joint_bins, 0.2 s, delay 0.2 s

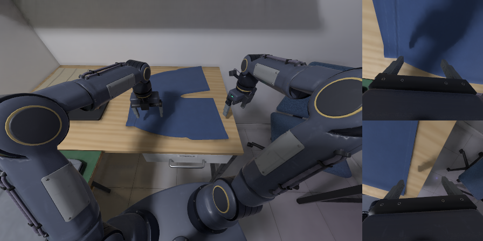R joints 5 6 -15 97 -18 72 -25, 383 -395 872, 0 0 -100, 18 -98 0, 100. L joints -33 39 -2 77 -17 75 25, 479 -3 862, 0 0 -100, -23 -97 0, 100. Torso joints 330. Base. Head -17 52. Camera 45 -24 1337, 59 -18 -79, -30 -96 0

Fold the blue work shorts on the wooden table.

127 124 130 136 126 124 112 216 134 128 133 127 125 129 101 216 128 128 128 128 128 128
